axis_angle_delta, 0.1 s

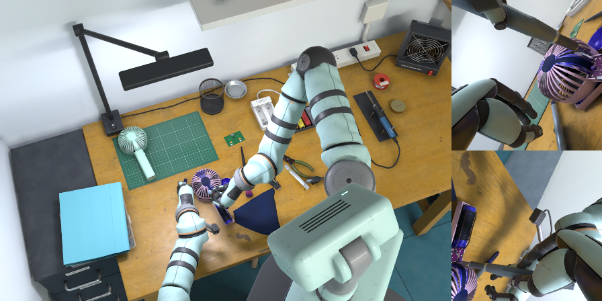R 379 -228 134, 74 -12 -67, -5 97 -22, 2, tips 12 29 105, 16 48 106, 6 38 53. L 479 -217 53, 42 -23 -88, -43 81 -41, 9, tips 12 -29 104, 17 -50 105, 4 -50 105. Camera 103 287 1460, 20 -43 -88, -91 -42 0

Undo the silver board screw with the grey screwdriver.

right position: -0.3 -0.2 -0.2; rotation: 0.03 -0.21 -0.98 18.4; gripper: 0.0; thumb: 0.4 1.5 -0.5; index: 0.1 -1.4 -0.6
left position: -0.1 -0.1 0.0; rotation: 0.78 -0.53 0.33 0.1; gripper: 0.8; thumb: 0.0 0.0 0.0; index: 0.1 0.0 0.1; middle: 0.0 0.0 0.0
